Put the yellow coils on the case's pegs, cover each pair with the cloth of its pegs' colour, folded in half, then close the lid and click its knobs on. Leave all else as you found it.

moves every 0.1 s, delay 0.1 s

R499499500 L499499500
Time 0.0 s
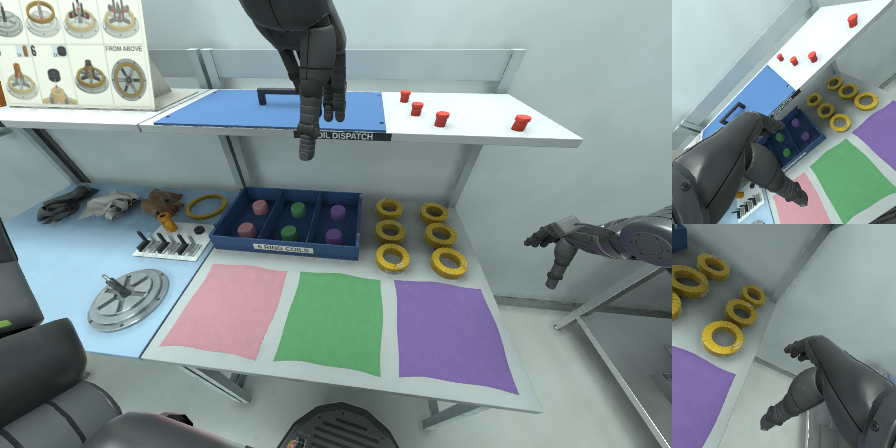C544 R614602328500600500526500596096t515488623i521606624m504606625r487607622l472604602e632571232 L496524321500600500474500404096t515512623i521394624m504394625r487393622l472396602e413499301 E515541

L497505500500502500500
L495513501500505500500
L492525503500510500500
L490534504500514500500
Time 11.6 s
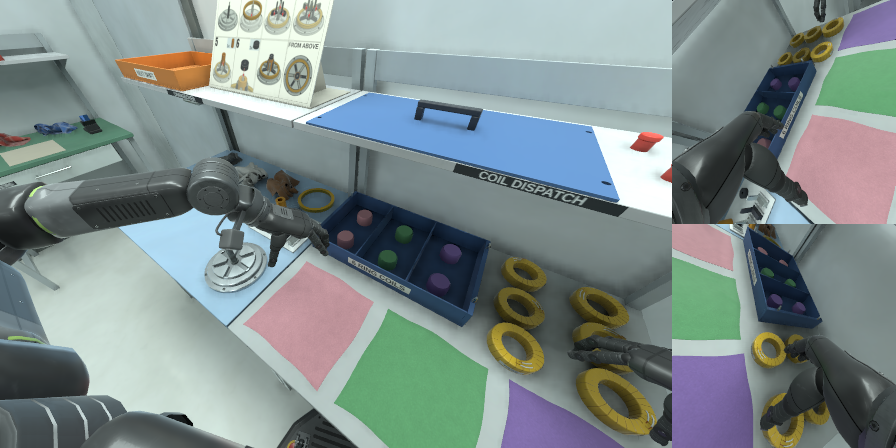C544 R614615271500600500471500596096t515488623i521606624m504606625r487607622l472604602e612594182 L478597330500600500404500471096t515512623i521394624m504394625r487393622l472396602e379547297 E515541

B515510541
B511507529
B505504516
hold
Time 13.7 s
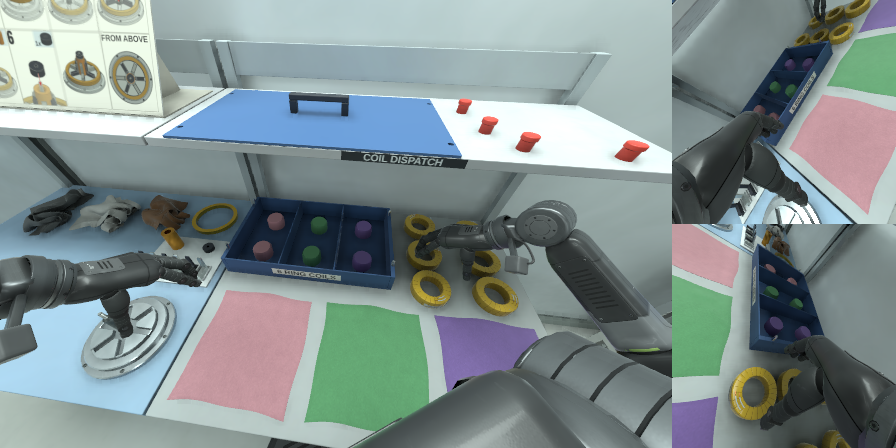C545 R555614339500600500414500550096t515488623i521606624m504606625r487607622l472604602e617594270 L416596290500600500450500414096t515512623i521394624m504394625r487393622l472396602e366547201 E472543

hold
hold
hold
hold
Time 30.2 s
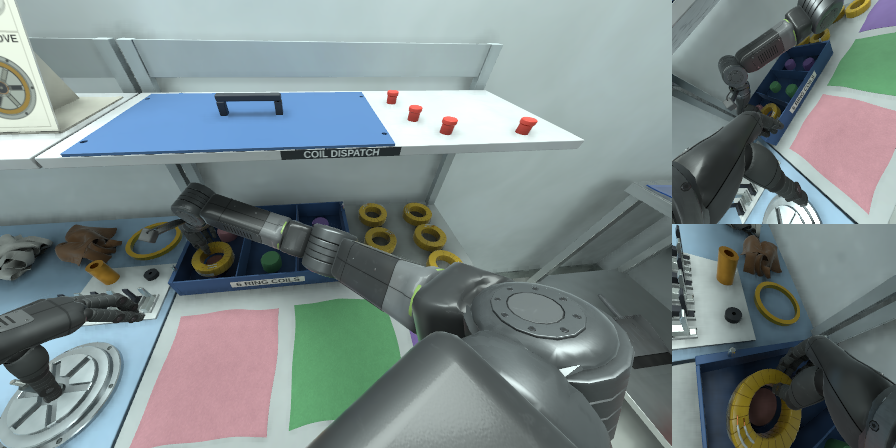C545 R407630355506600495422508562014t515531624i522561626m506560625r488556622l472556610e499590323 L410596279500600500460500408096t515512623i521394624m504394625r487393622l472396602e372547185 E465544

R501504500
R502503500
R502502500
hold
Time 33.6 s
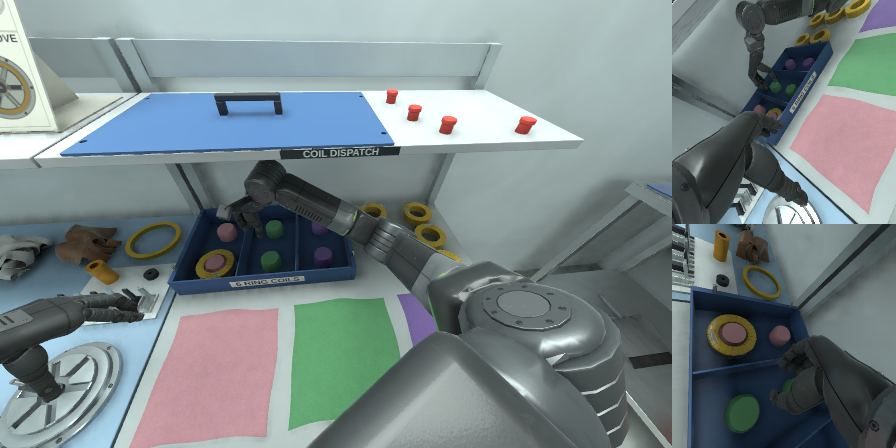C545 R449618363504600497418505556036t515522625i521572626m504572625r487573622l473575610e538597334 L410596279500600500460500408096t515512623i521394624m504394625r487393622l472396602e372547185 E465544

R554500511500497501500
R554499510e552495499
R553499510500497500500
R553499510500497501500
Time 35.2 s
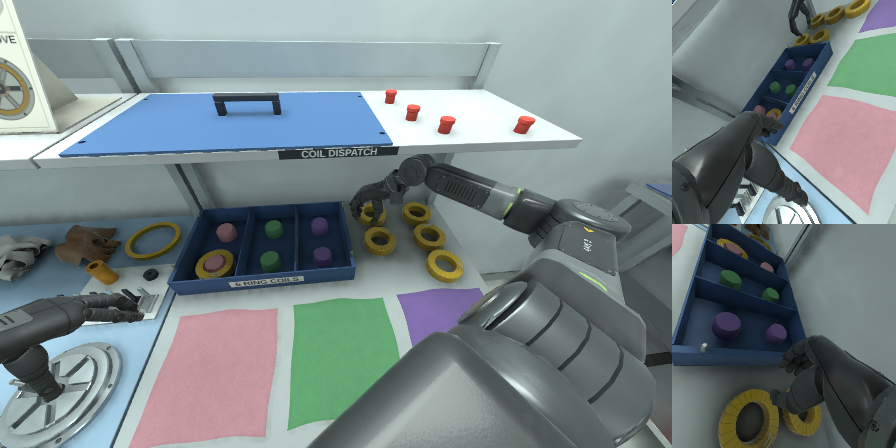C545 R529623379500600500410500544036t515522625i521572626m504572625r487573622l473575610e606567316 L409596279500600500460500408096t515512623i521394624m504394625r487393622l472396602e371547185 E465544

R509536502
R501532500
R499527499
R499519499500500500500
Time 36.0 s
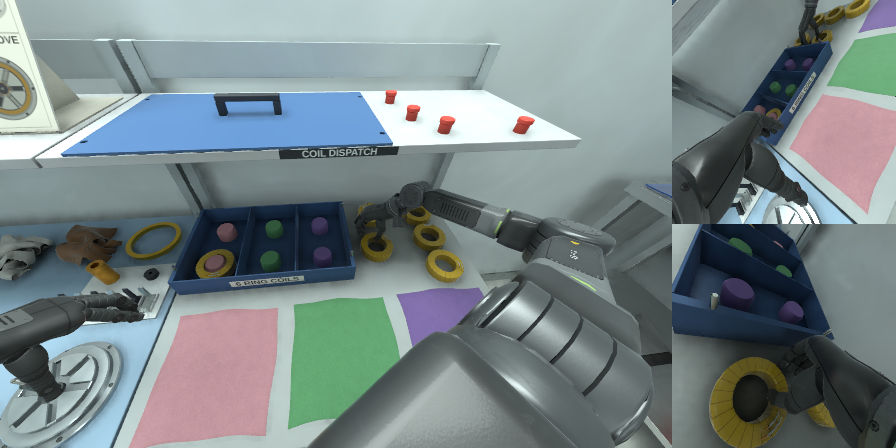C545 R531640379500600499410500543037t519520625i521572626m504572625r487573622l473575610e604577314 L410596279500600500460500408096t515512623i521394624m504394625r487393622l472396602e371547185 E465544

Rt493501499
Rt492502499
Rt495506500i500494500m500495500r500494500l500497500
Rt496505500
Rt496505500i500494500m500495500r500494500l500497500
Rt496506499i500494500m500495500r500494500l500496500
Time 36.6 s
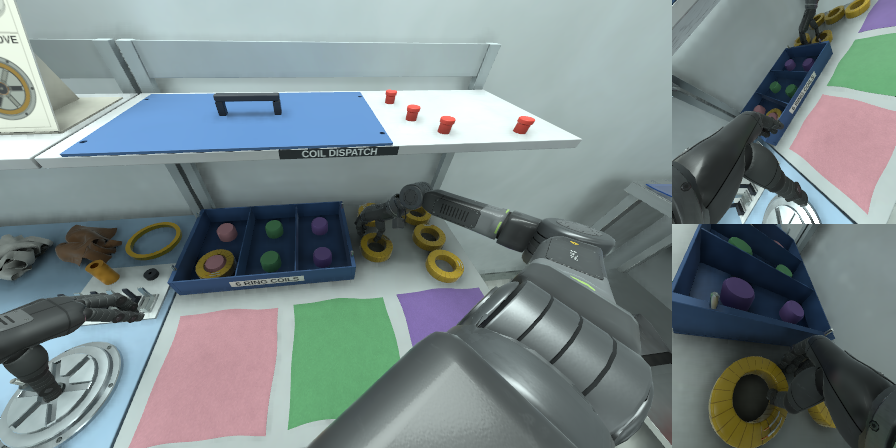C545 R531640379500600500410500544031t520521625i521567626m504568625r487568622l473572610e604577314 L410596279500600500460500408096t515512623i521394624m504394625r487393622l472396602e371547185 E465544

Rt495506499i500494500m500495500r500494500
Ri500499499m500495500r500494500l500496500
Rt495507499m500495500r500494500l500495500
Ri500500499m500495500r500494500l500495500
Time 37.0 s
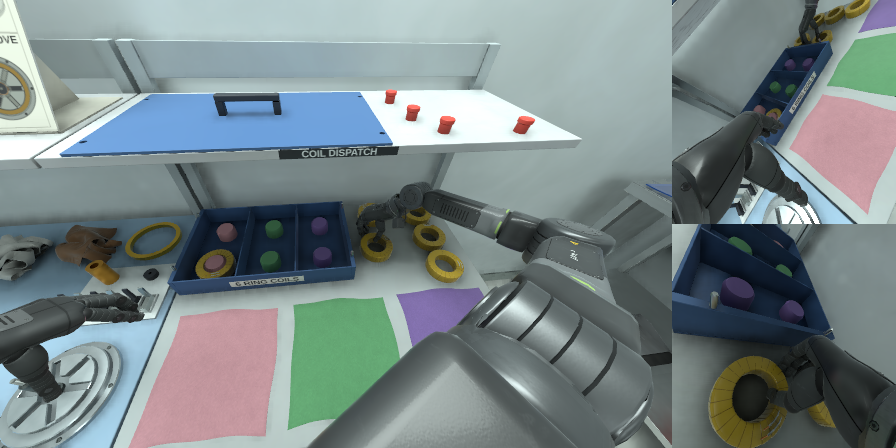C545 R531640379500600500410500544027t520522625i521565626m504562625r487561622l473568610e604577314 L410596279500600500460500408096t515512623i521394624m504394625r487393622l472396602e371547185 E465544

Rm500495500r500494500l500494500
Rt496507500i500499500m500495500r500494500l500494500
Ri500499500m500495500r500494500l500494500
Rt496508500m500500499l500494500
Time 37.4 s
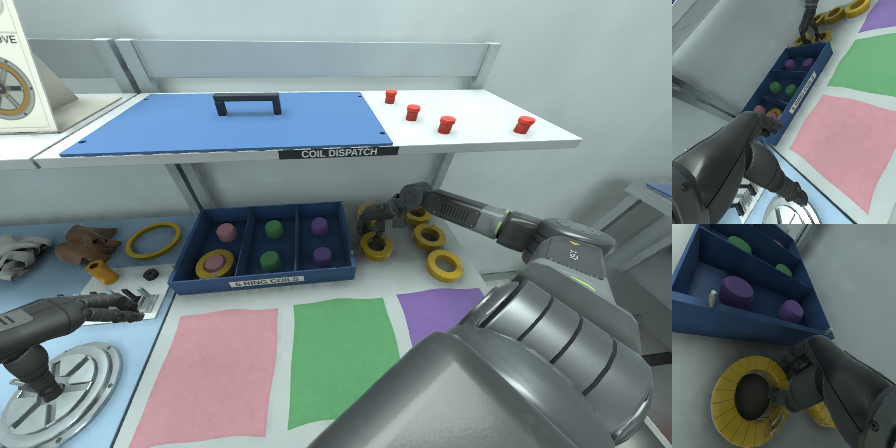C545 R531640379500600500410500544023t519524625i521567626m504557626r487554622l472561610e604577314 L410596279500600500460500408096t515512623i521394624m504394625r487393622l472396602e371547185 E465544

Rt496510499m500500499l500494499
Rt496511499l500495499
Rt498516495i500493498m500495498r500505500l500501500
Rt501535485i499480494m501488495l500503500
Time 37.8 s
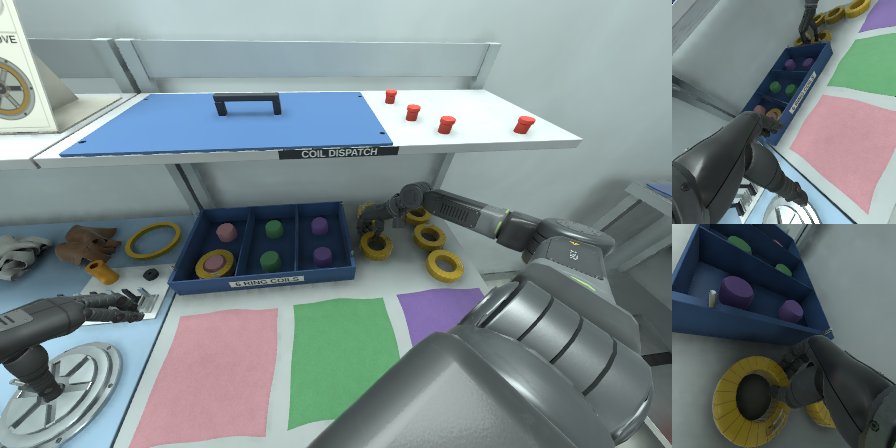C545 R531640379500600500410500544021t518528626i521568626m504559626r487551622l472554609e604577314 L409596279500600500460500408096t515512623i521394624m504394625r487393622l472396602e371547185 E465544

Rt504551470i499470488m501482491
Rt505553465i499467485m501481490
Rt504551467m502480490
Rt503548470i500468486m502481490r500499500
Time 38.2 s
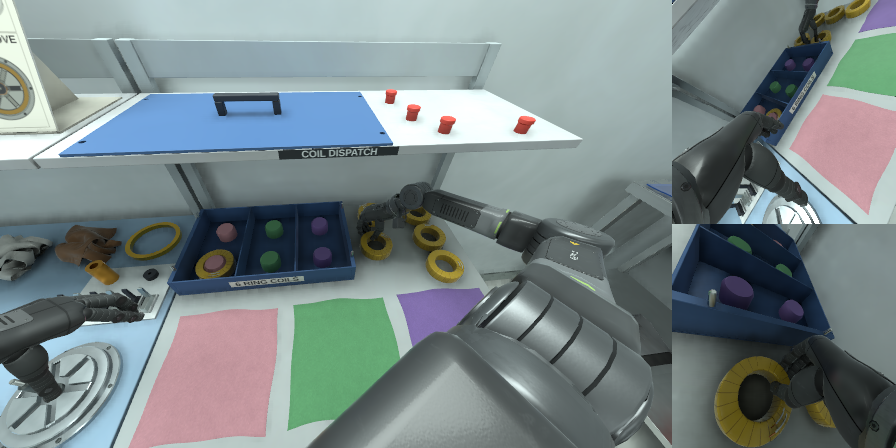C545 R531640379500600500410500543015t521533624i520567625m505559626r487556622l472557609e604577314 L409596279500600500460500408096t515512623i521394624m504394625r487393622l472396602e371547185 E465544

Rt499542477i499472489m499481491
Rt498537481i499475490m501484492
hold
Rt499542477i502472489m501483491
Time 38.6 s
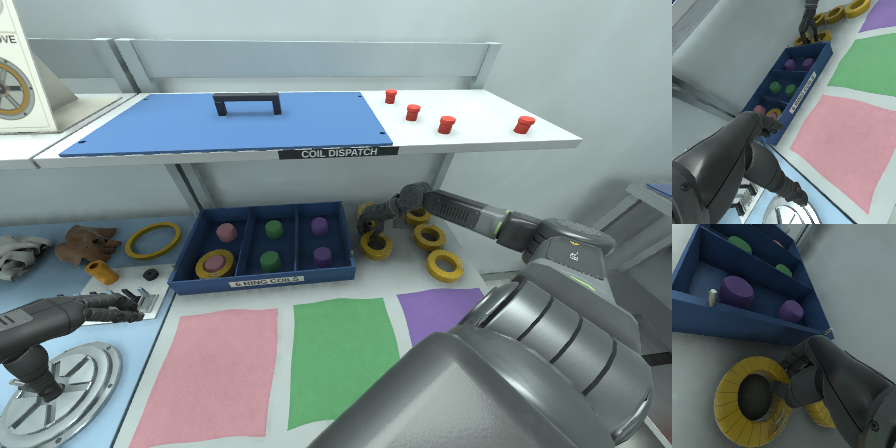C545 R531640379500600500410500543015t521533624i519567625m504558626r487555622l472557609e604577314 L410596279500600500460500408096t515512623i521394624m504394625r487393622l472396602e371547185 E465544

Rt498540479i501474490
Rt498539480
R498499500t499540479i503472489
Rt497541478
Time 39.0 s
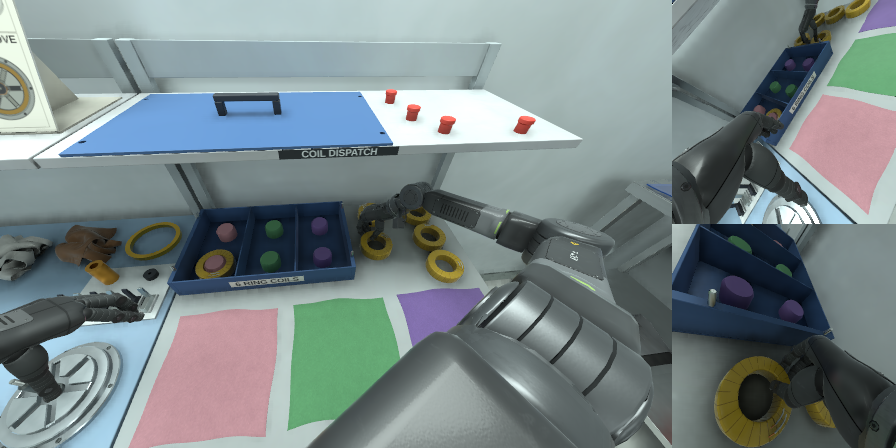C545 R531640379500600500410500544013t522533624i523567625m500555625r487554622l472557609e604577314 L410596279500600500460500408096t515512623i521394624m504394625r487393622l472396602e371547185 E465544

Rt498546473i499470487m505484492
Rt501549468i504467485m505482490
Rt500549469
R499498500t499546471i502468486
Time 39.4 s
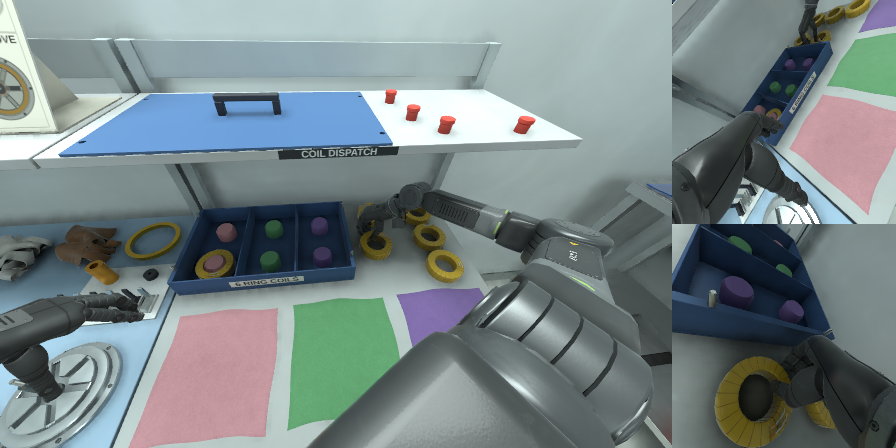C545 R531640379500600500410500543013t521534624i519567625m501556625r487554622l472557609e604578314 L409596279500600500460500408096t515512623i521394624m504394625r487393622l472396602e371547185 E465544

R499494499t498548469i501467485m503481489
R500487499i500467485
R500476500
R499467500
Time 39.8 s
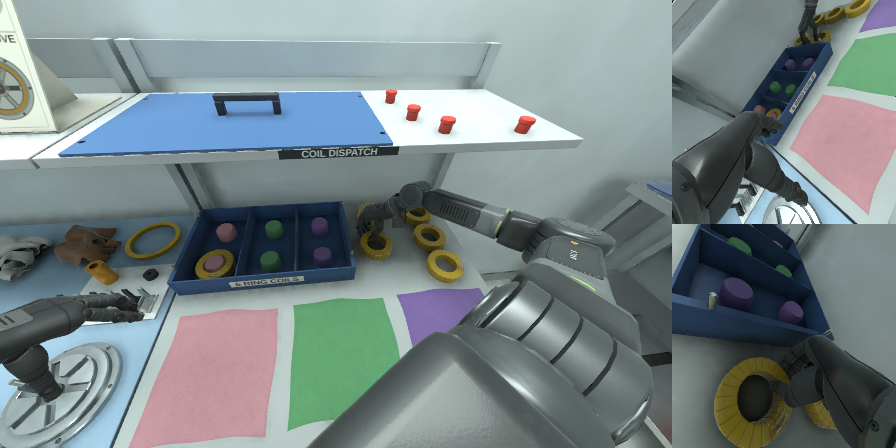C546 R531638379500600500410500543013t521533624i520566625m502557625r487554622l472557609e605575314 L410596279500600500460500408096t515512623i521394624m504394625r487393622l472396602e371547184 E465544

R499456500
R498451499
R491452497499500499500t498549468m503480489
R482460494
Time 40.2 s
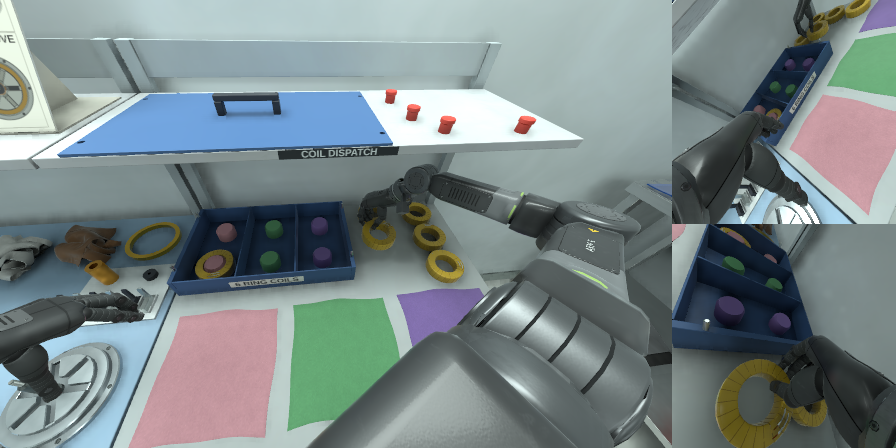C546 R530625379500600501410499543014t520533624i521566625m502557625r487554622l472557609e606567315 L409596279500600500460500408096t515512623i521394624m504394625r487393622l472396602e371547184 E465544

R470474492498500499500
R459487490
R452496489498499499500
R451498489498499499500
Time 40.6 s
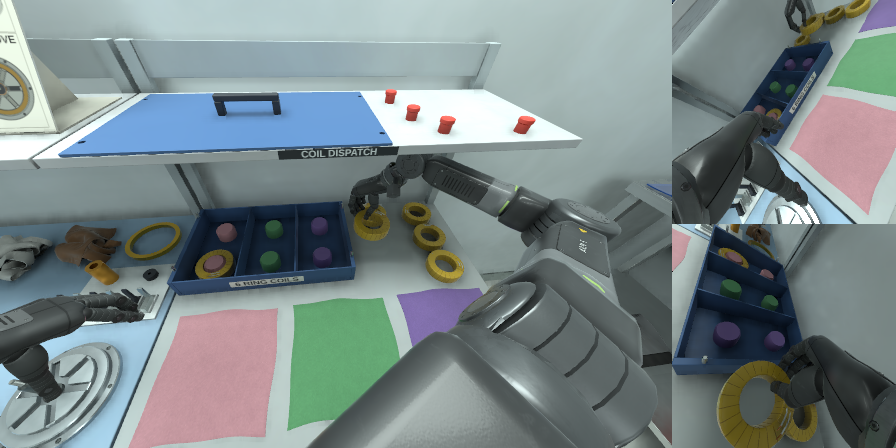C546 R518614376500600499410501543014t519533624i521566625m503558626r487554622l472557609e598576321 L409596279500600500460500408096t515512623i521394624m504394625r487393622l472396602e371547185 E465544

R452497489498499499500
R452497488
R453497488499499499500
R453498488498499499500t499549469i498469486m502478488
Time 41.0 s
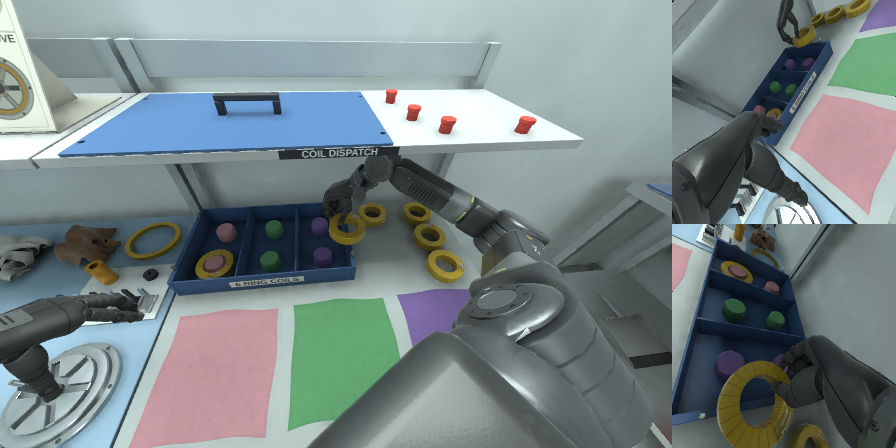C546 R499615372501600497409502542014t519533624i521566625m503558626r487554622l472557609e584587328 L410596279500600500460500408096t515512623i521394624m504394625r487393622l472396602e371547184 E465544

R453498488
R453497489498500499500
R453497488i496471487
R454497488498500499500t503550468i495473487m500476486r501499499
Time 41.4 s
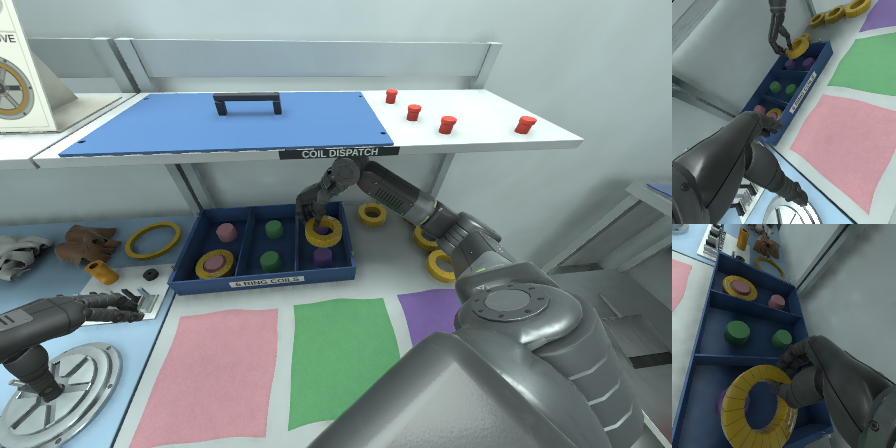C546 R481615368502600495409504541015t514532624i525563625m505560627r487555622l472557609e567592333 L410596279500600500460500408096t515512623i521394624m504394625r487393622l472396602e371547184 E465544

R453498488498499499500t506551468m500475486r501496498
R454497488
R454498488499499499500r501493497
R455500488498499499500
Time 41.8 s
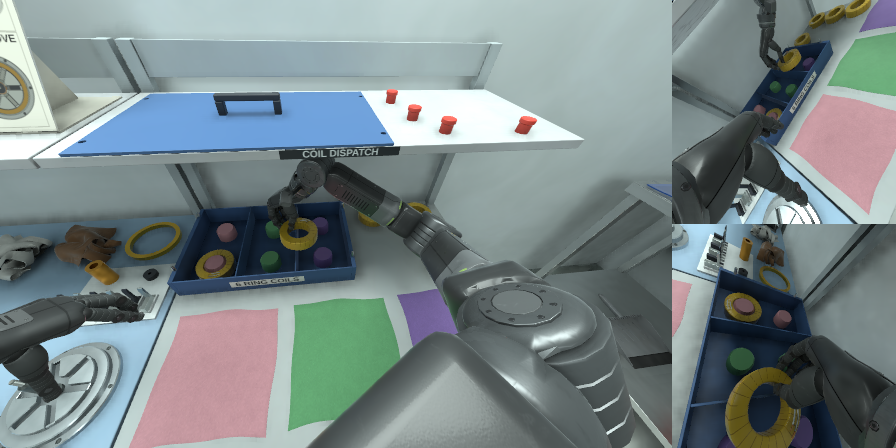C546 R462615364503600493409506541015t513532624i523563625m503560626r487555622l472557609e550594336 L410596279500600500460500408096t515512623i521394624m504394625r487393622l472396602e372547184 E465544

R462506490t508551468m502475486r501494497
R472514493
R485519496
R495520498
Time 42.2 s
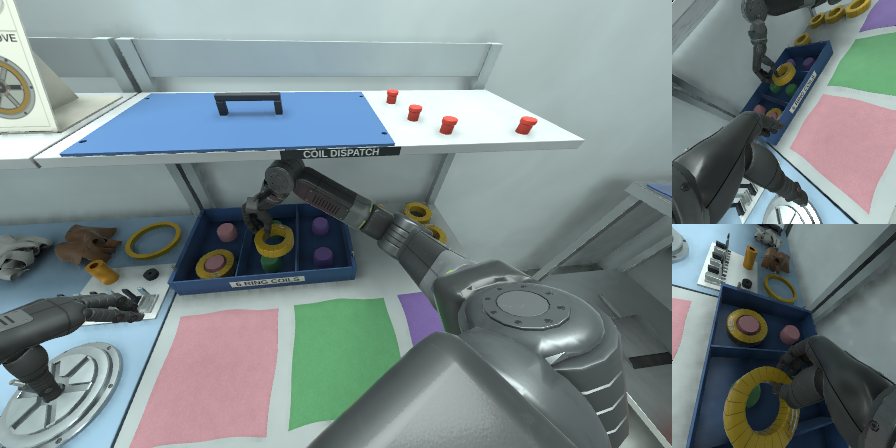C546 R449618361504600491409507540015t515531625i523563625m503559626r488553621l472557609e541595335 L410596279500600500460500408096t515512623i521394624m504394625r487393622l472396602e372547184 E465544

R500516499
R502512499
R501505499
Rt507551467i497472486
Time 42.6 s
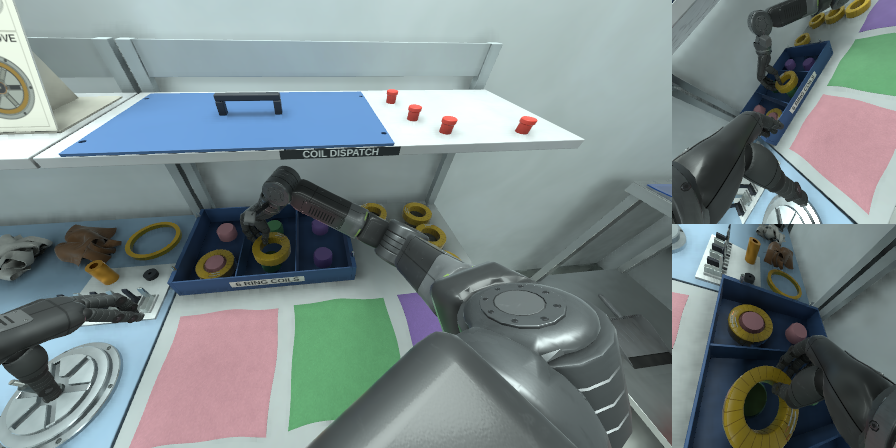C546 R448627360503600491408507540015t516531625i523563625m503559625r488553620l472557609e540599333 L410596279500600500460500408096t515512623i521394624m504394625r487393622l472396602e372547184 E465544

hold
R501497500
Rr500499500
Rr500501501
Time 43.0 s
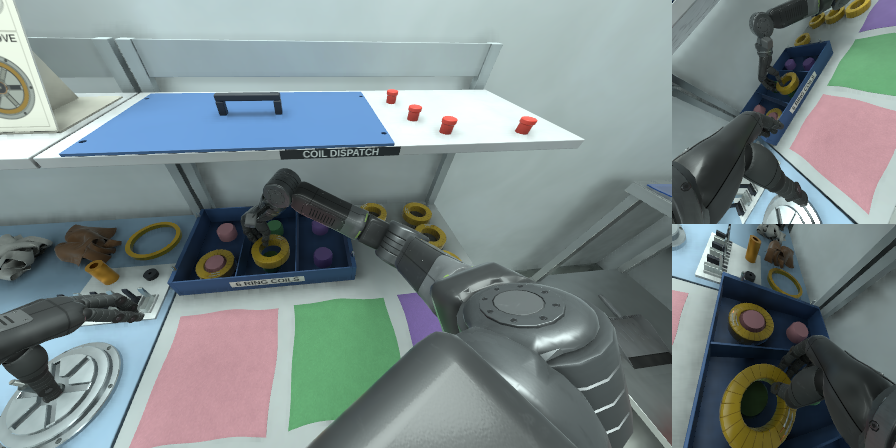C546 R448627360503600491408506540015t518531625i521564625m503558625r488550619l472557609e540599333 L410596279500600500460500408096t515512623i521394624m504394625r487393622l472396602e372547184 E465544

Rr500502501
Rr500504501
Rr500500499
Rr500497498
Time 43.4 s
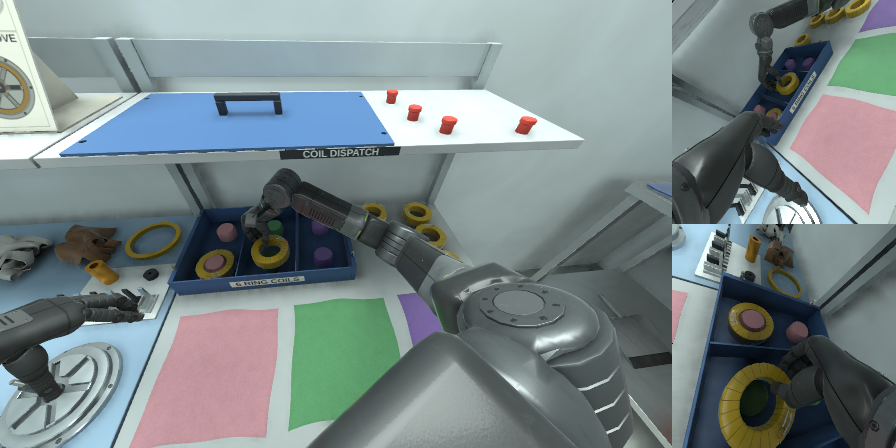C546 R448627360503600492408506540015t518531625i520564625m503558625r488553621l472557609e540599333 L410596279500600500460500408096t515512623i521394624m504394625r487393622l472396602e372547184 E465544

hold
hold
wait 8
R500498499500500499500r501498500
R498500498500500498500
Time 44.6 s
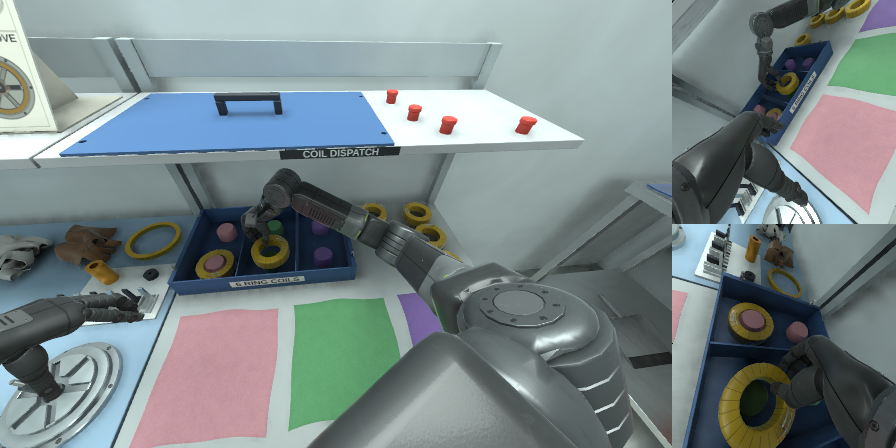C546 R448627360503600492408506540015t518531625i520564625m503558625r488550619l472557609e540599333 L410596279500600500460500408096t515512623i521394624m504394625r487393622l472396602e372547184 E465544

R496503497500500498500
R496504496500500498500r499500500
R498506497
R499506498t503551468r500502501
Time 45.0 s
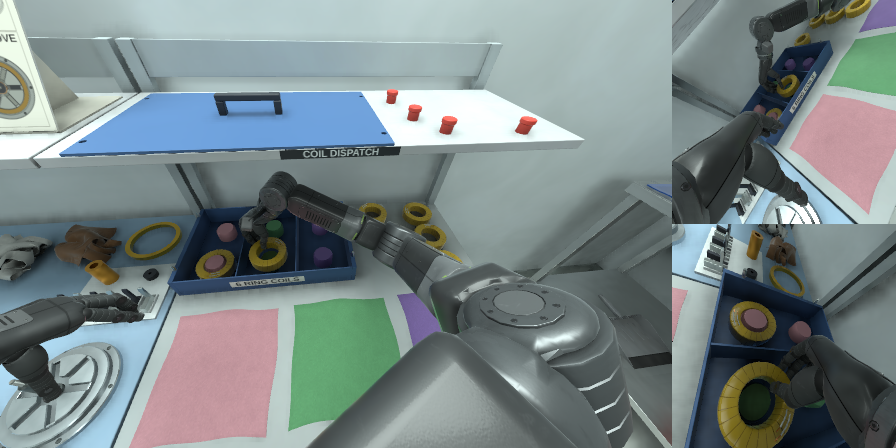C546 R446630359505600492409508540014t519532625i520564625m503557625r488549619l472557609e538599332 L410596279500600500460500408096t515512623i521394624m504394625r487393622l472396602e372547184 E465544

R501506499r500503501
R501504500500500500500
R501502500t502551468r500499500
R500500500r500497499
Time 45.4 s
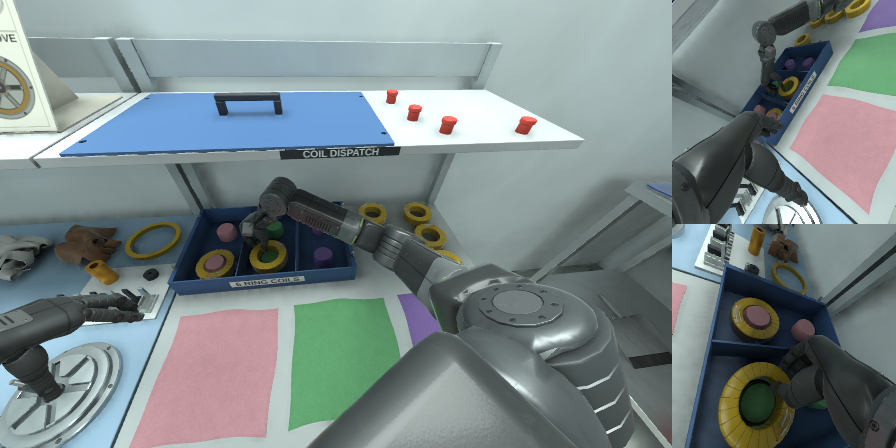C546 R446633359505600493409508540014t519531625i520564625m503557625r488552620l472557609e538600332 L410596279500600500460500408096t515512623i521394624m504394625r487393622l472396602e372547184 E465544

R500499499
Rr500502501
hold
hold
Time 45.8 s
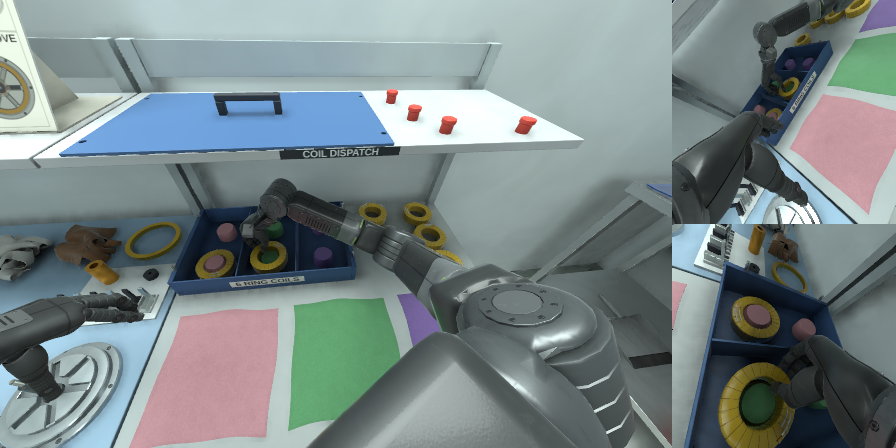C546 R446633359505600493409508540014t519531625i520564625m503557625r488551620l472557609e538601332 L410596279500600500460500408096t515512623i521394624m504394625r487393622l472396602e372547184 E465544

hold
R501498500500500500500t501542479i500477491m502483491
Rt499515496i500492498m501494498
Rt500499500i499500500m501501500
Ri499502500m501502500r500502500l500502500
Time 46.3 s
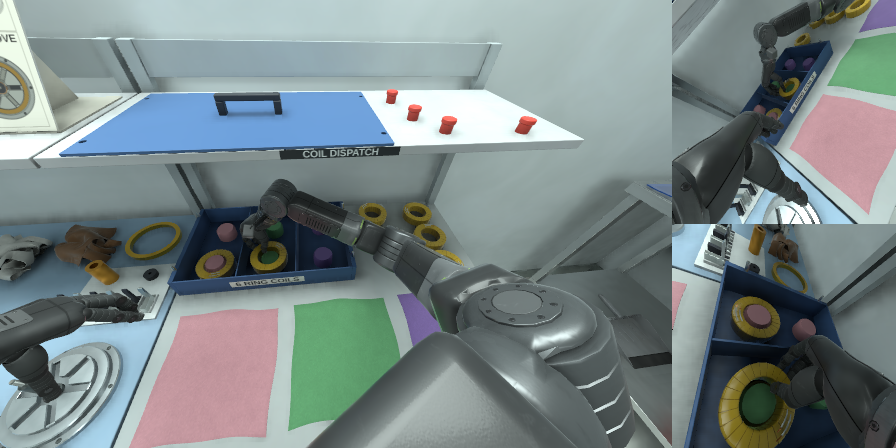C545 R446633359505600493409507540016t519529625i521564625m502557625r488552621l472557609e538601332 L410596279500600500460500408096t515512623i521394624m504394625r487393622l472396602e372547185 E465544

Rt500500499i499503500m500503500r500503500l500503500
Rt499497499i500505500m500506500r500506500l500506500
Rt498492499i500510500m501511500r500514500l500512500
Rt497493500m501511500l500512500
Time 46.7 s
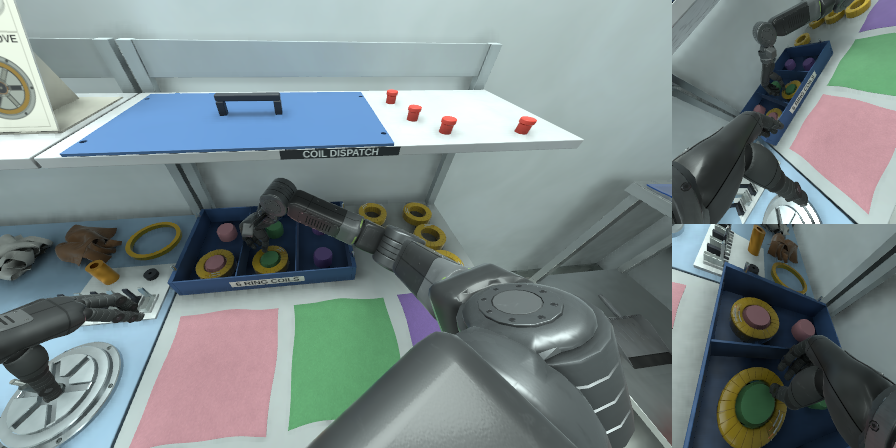C545 R446633360505600493409508540022t519528624i520568625m502561625r488557621l472562609e538601332 L410596279500600500460500408096t515512623i521394624m504394625r487393622l472396602e372547185 E465544

Ri500505500r500512501l500509500
Rt498499500i501500500m501503500
Ri500497500
Ri500496500
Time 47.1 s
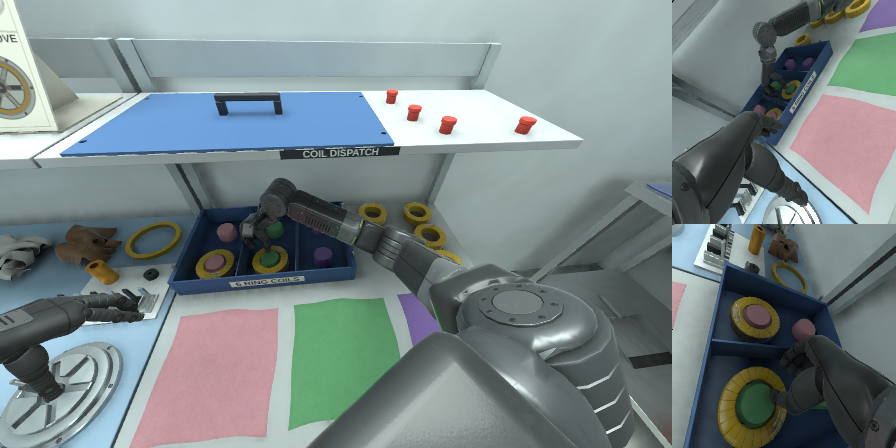C545 R446633360505600493409508540035t516522624i521574625m504571625r488570622l472573609e538601332 L410596279500600500460500408096t515512623i521394624m504394625r487393622l472396602e372547185 E465544

hold
hold
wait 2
R502499500
hold
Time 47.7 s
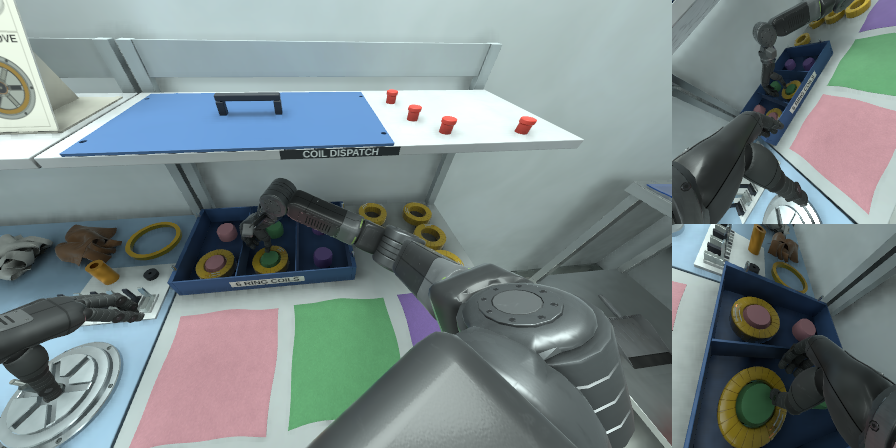C545 R446633360505600493409508540033t515522624i521571625m504571625r488571622l472573609e538601332 L410596279500600500460500408096t515512623i521394624m504394625r487393622l472396602e372547185 E465544

hold
R502499499
hold
hold
R501488500t500499500i500502500m500502500r500502500l500502500
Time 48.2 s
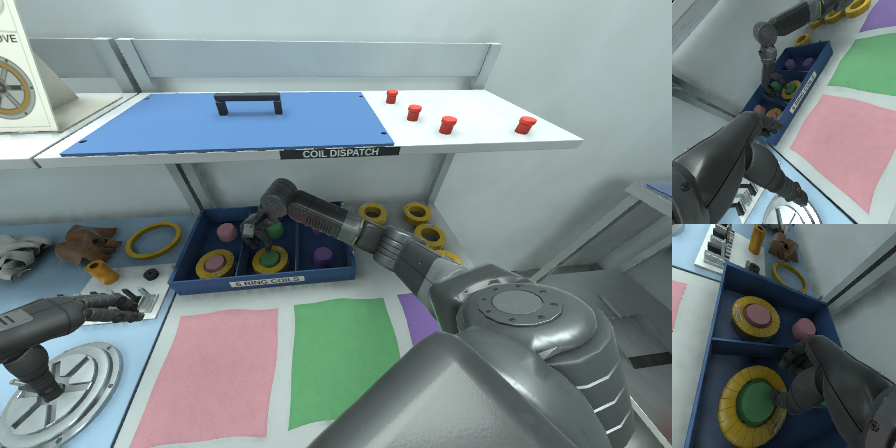C545 R446633360505600493409508540033t515522624i521571625m504571625r488571622l472573609e539601332 L410596279500600500460500408096t515512623i521394624m504394625r487393622l472396602e372547185 E465544

R503477501
R514469506501501500500
R528471511501502500500
R541480518501503500500
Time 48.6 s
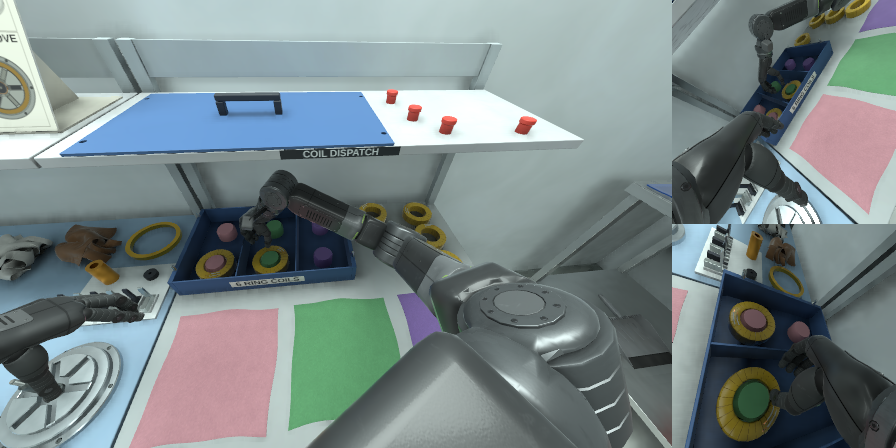C545 R449625361506600493409508541036t515522624i521573625m504572625r488573622l472575609e542597334 L410596279500600500460500408096t515512623i521394624m504394625r487393622l472396602e372547185 E465544

R548490521500503501500
R551499522500503501500
R552500522
R551499522501503500500
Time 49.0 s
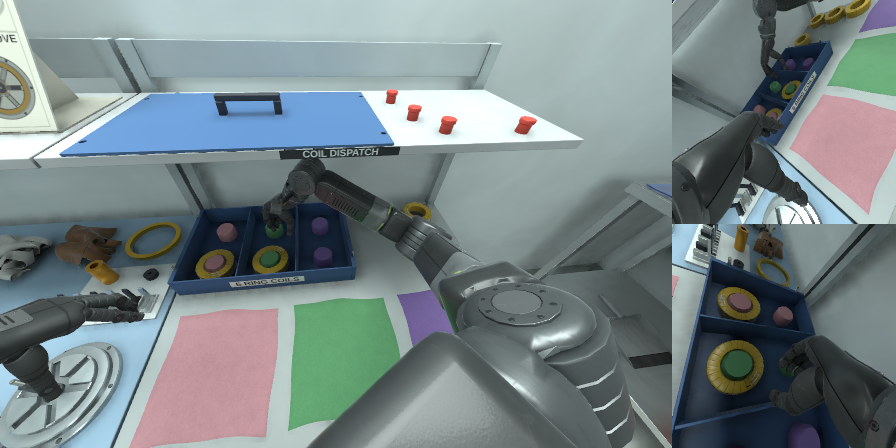C545 R467622369504600494411506544036t515522624i521573625m504573625r488573622l472575609e558595334 L410596279500600500460500408096t515512623i521394624m504394625r487393622l472396602e372547185 E465544

R551499522501503500500
R550499521501503500500
R551499522501503501500
R550499522501503501500
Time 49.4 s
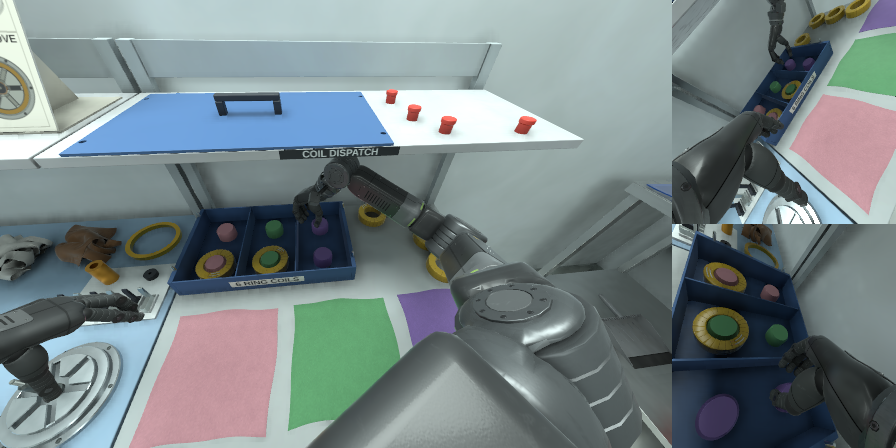C545 R487621378503600495412505548036t515522624i521573625m504573625r488573622l472575609e574591331 L410596279500600500460500408096t515512623i521394624m504394625r487393622l472396602e371547185 E465544

R550500522501503500500
R550499522500503500500
R550499522501503500500
R551499522501503500500e528481491
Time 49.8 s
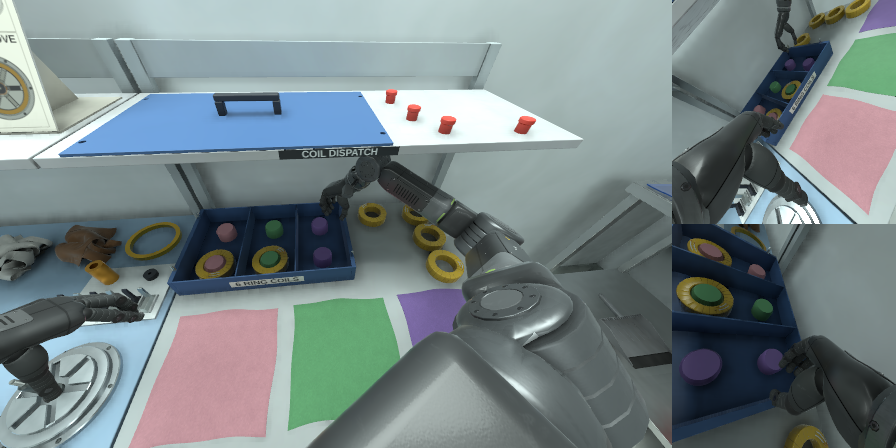C545 R507621386502600496414504551036t515522624i521573625m504573625r488573622l472575609e586586327 L410596279500600500460500408096t515512623i521394624m504394625r487393622l472396602e371547185 E465544

R550500522501503500500
R550499522501503500500
R549499522501503501500
R550499522501503501500
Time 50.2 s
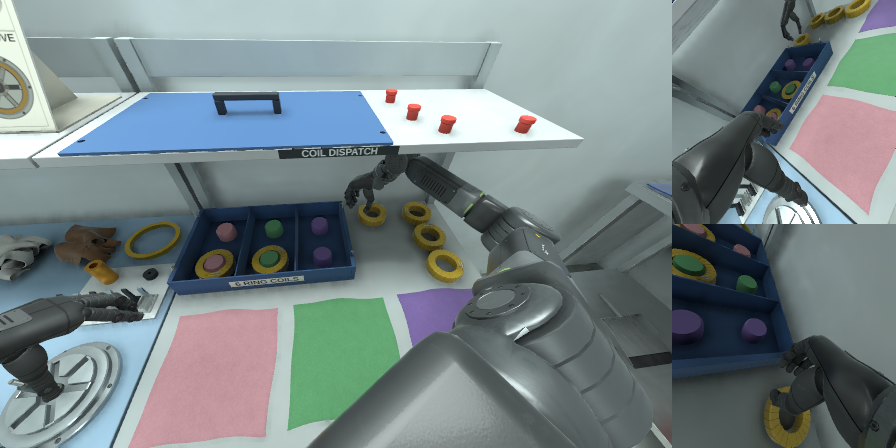C546 R527621395502600497416503555036t515522624i521573625m504573625r488573622l472575609e594579323 L410596279500600500460500408096t515512623i521394624m504394625r487393622l472396602e371547184 E465544

R550500522501503500500
R550499522501503500500
R549499521501503500500
R549499521501503500500
